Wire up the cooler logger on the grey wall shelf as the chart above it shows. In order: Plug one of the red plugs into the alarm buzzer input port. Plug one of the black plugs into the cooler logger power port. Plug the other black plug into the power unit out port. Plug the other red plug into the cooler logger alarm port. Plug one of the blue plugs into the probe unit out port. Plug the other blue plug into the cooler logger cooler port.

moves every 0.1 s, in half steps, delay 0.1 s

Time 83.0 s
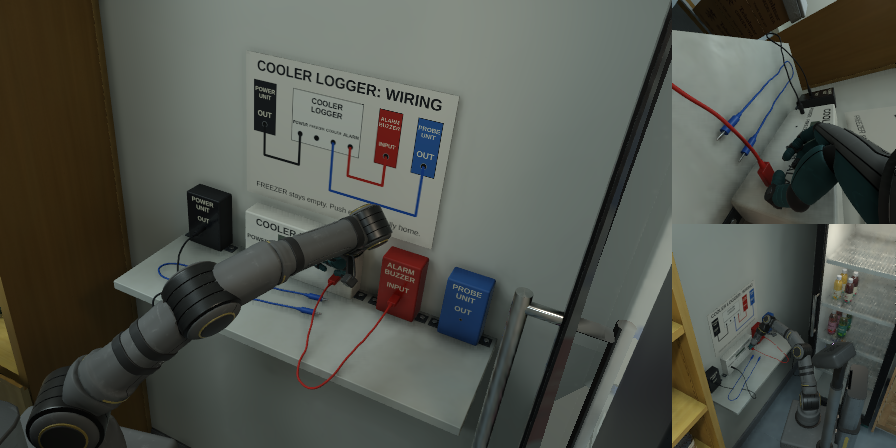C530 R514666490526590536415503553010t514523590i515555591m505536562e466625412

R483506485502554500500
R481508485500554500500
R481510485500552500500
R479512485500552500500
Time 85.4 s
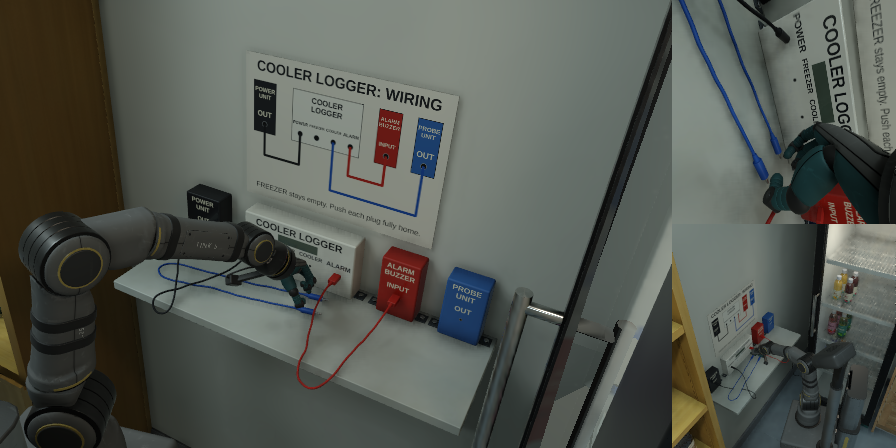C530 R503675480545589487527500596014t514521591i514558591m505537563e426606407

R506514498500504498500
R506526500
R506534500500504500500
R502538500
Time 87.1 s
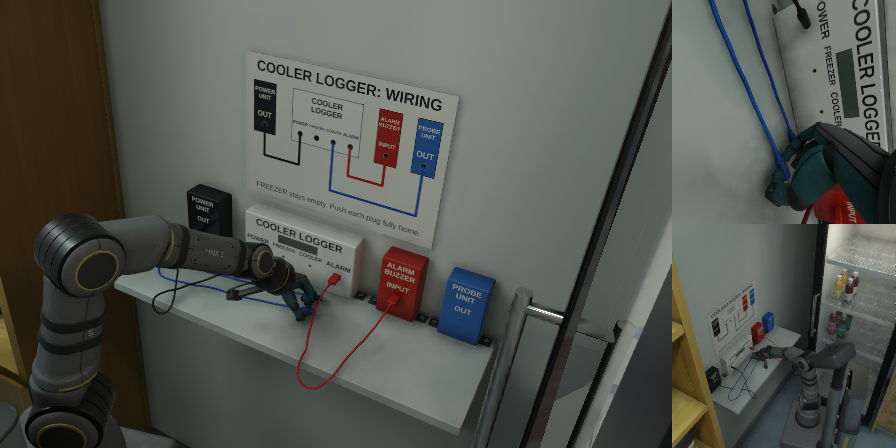C530 R504683479545588486529500596006t514526590i515552591m505537563e430606408

Rt500503500i500495500
Rt500503500i500495500
Rt500501499i500498499m500500499
R502504500t501504497i501496497m500500497
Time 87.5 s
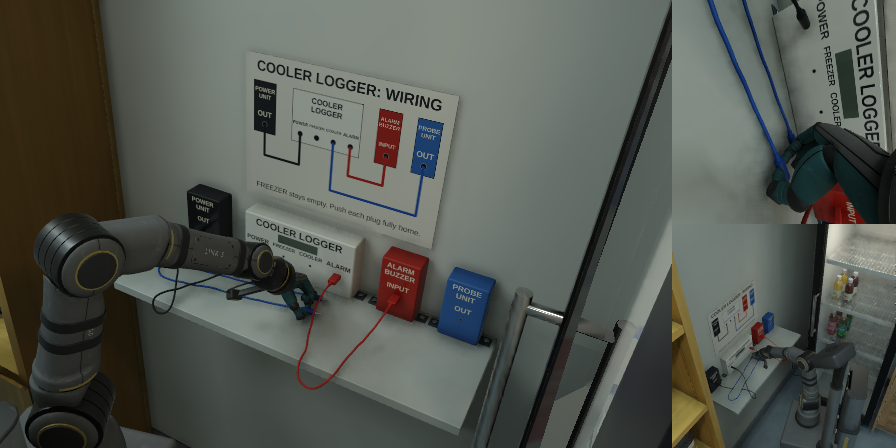C530 R504683479545588487529500596003t514527591i515548592m505537563e430606408

Rt501507496i501494496
Rt501506497m500500497
Rt501507497i502493497m500500497
hold
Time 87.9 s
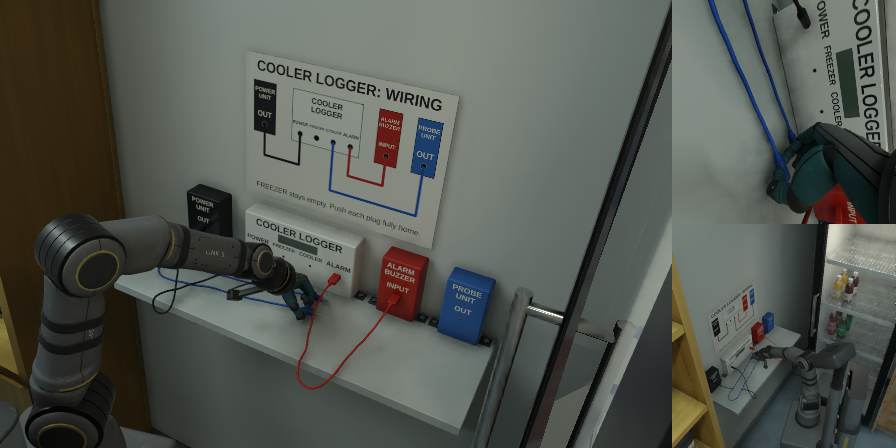C530 R504683479545588486529500596002t515528590i515548591m505537560e430606408

R500502500i501493497m500500497
hold
hold
Rm500500498
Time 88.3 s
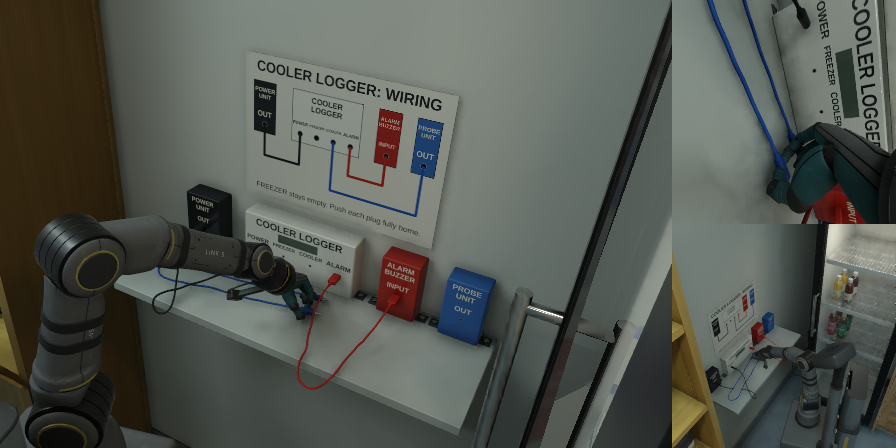C530 R504683479545588486529500596002t515528590i516548591m505537556e430606408

R502500500t501509496i502492496m500500498
R498492500t501512494i502489494m500500498
R492482502i502488493m500501498
R484464501t501513494
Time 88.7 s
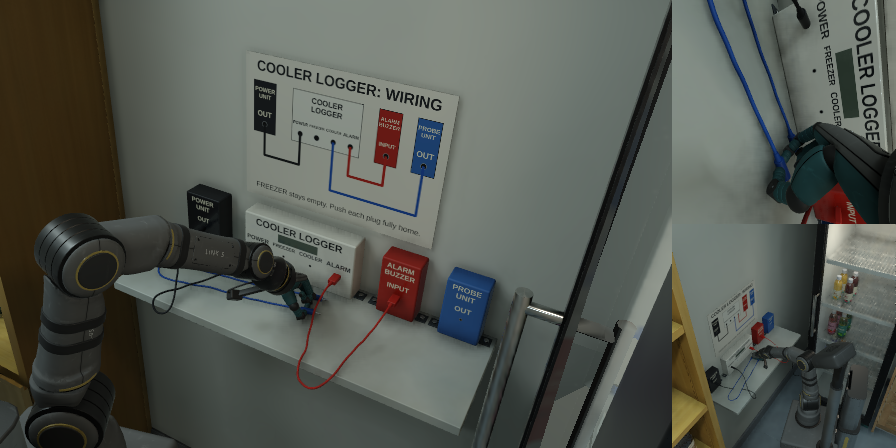C530 R504683479545588486529500596002t515528590i517547591m506537554e430606408

R478446497500496500500t501509496i500491495
R473428487500490500500t501505498i500494497
R465416472500482502500e410498492
R460408454500472502500
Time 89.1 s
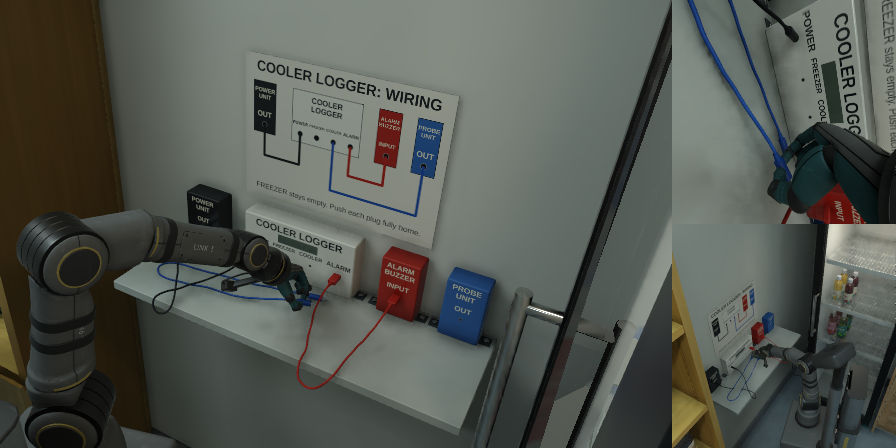C530 R501677479545588487528500596002t514528590i515548592m506538553e424606407

R457408442502462504500t501507497i501493496
R459416434502454504500t502508496i502491495
R463428434504452504500t502510496
R471444441502456502500t501511495i502489494
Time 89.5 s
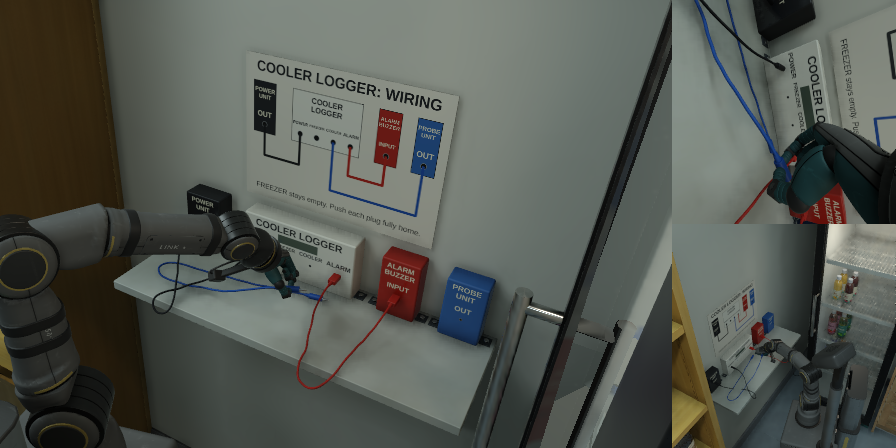C530 R495663471546589494513500599002t515528590i515547592m506538553e410606404

R476460449502462502500t501512495i501488493
R484474461500472502500t501512494i501487492
R489482471500480502500t502512494
R495490484t502510495i500489493
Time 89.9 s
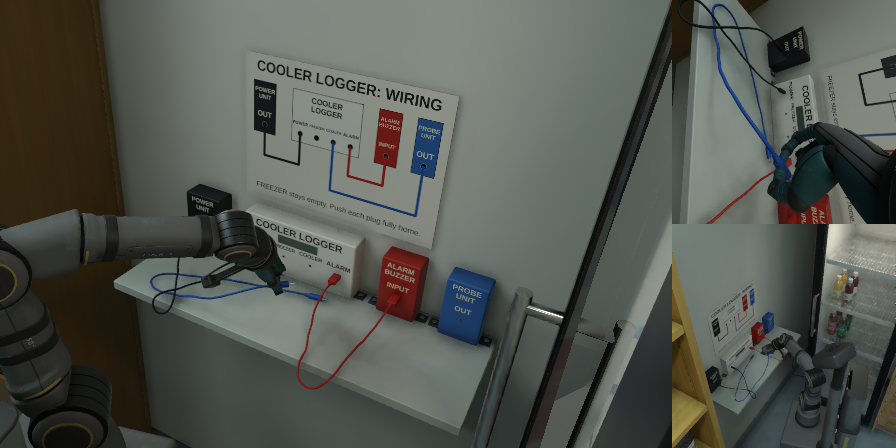C530 R491656463545589505491499600001t514529590i518547592m506538553e406607400

Rt502506497i500493495
R500500496498498502500t502505498i500494496
hold
R502500500i501494497
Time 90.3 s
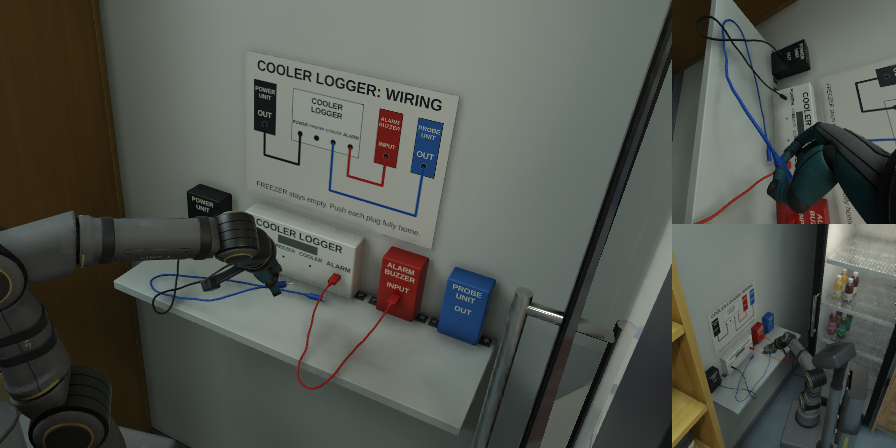C530 R490655461544589507486499599002t515528590i515547592m506538553e405607399

hold
hold
B501493500
B503480500
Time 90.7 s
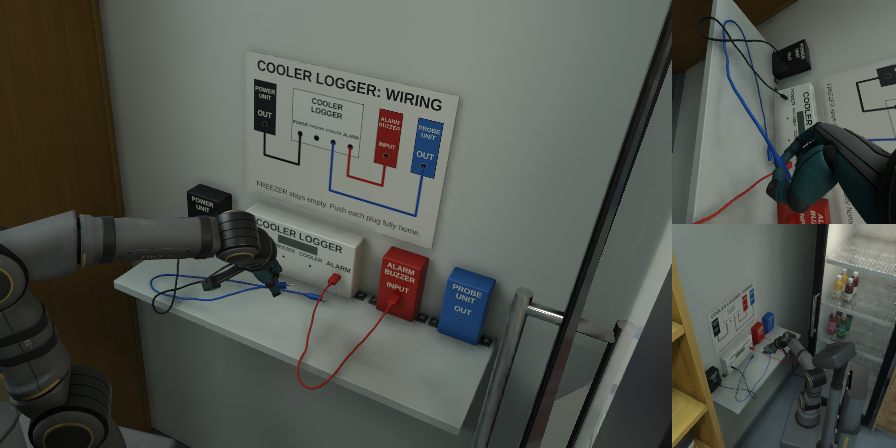C530 R490655461544590506486500599002t515528590i515547592m506538553e406607399

B504465500
B506452500
B507443500
B507437499
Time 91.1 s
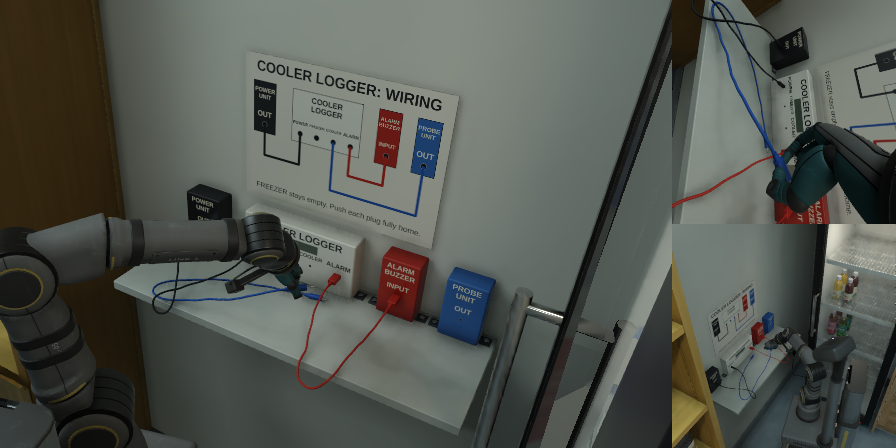C530 R502655459544590506486500599002t515528590i515547592m506538553e418607398

B507435499
R500500500 B507437500
B507443500
B506452500
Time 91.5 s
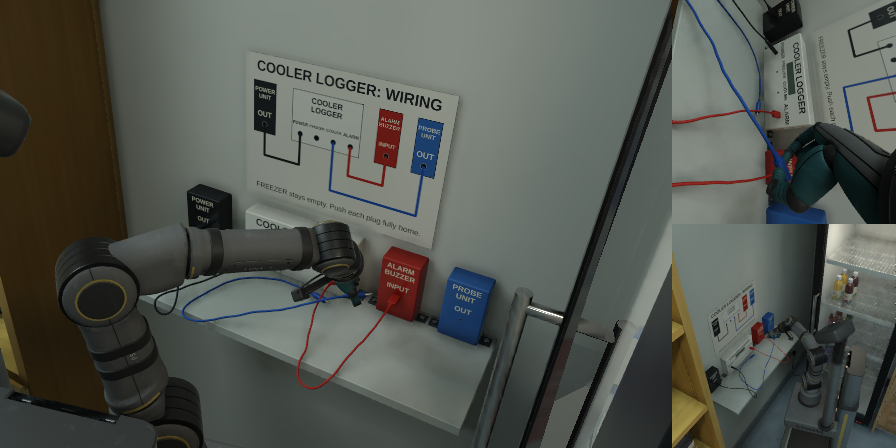C530 R528655457544590506487500599002t515528590i515547592m506538553e443607395

B504465500
B502480500
hold
hold
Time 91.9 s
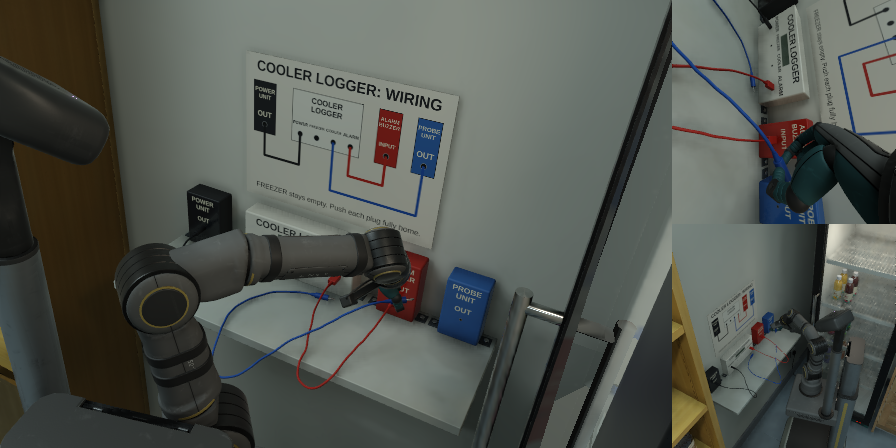C530 R543655455544590506486500599002t515528590i515547592m506538553e458607394

hold
hold
hold
hold
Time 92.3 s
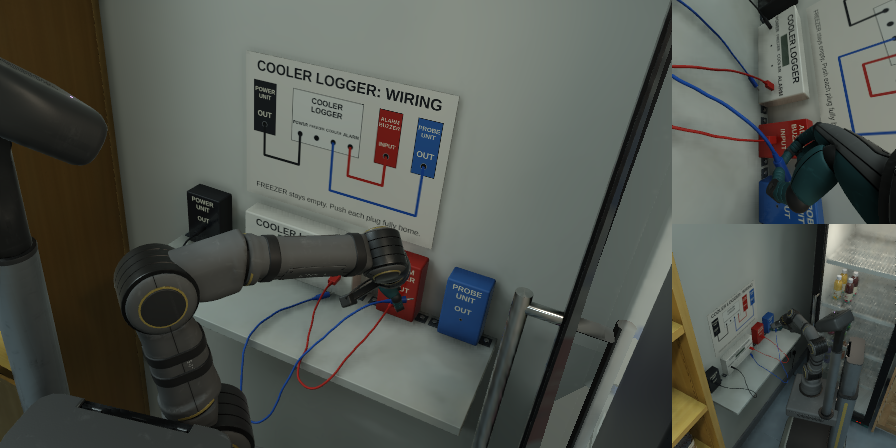C530 R543655455544590506487500599002t515528590i515547592m506538553e458607394

R506502500500496500500
R510502498500490500500
R518506495500482502500
R524508493500474502500
